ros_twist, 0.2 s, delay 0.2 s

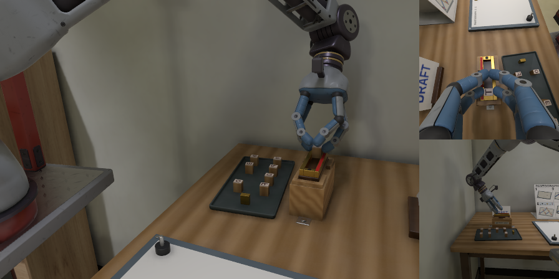R 775 324 898, -10 -60 -79, -98 19 -3, 0, tips 18 -6 146, 18 7 146, -18 14 146, -18 -17 146. Base. Camera 776 -327 1148, -29 89 -35, 96 29 -6

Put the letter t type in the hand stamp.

twist: {linear: {x: 0.003, y: 0.001, z: -0.001}, angular: {x: 0.00, y: 0.08, z: 0.00}}
gripper: {position: 0.018}
thumb: {thumb_x: 0.000, thumb_y: -0.066, thumb_z: 0.004}
index: {index_x: 0.000, index_y: 0.066, index_z: 0.005}
middle: {middle_x: 0.000, middle_y: 0.048, middle_z: 0.007}
ring: {ring_x: 0.000, ring_y: -0.038, ring_z: 0.007}
cmd_vel: {linear: {x: 0.000, y: 0.000}, angular: {z: 0.00}}
